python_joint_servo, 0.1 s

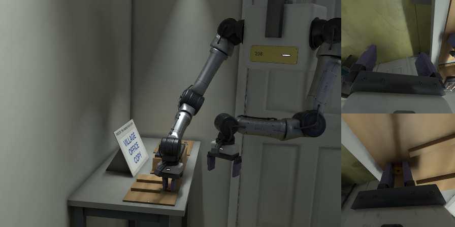R joints 22 18 -40 61 29 -70 3, 478 -229 14, 0 0 -100, 35 -94 0, 22. L joints 21 -1 -42 79 14 -96 41, 449 -2 139, 0 0 -100, 0 -100 0, 94. Torso joints 597. Base. Camera 1644 666 612, -78 -60 -19, -62 79 3
right.servo_j([0.388, 0.320, -0.693, 1.064, 0.515, -1.229, 0.053])
right.gripper.move(0.022)
left.servo_j([0.375, -0.012, -0.730, 1.387, 0.239, -1.676, 0.723])
left.gripper.move(0.094)
torso.move(0.597)
base.move(0.000, 0.000, 0.000)

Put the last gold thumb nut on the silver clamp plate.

right.servo_j([0.385, 0.328, -0.691, 1.088, 0.516, -1.245, 0.059])
right.gripper.move(0.000)
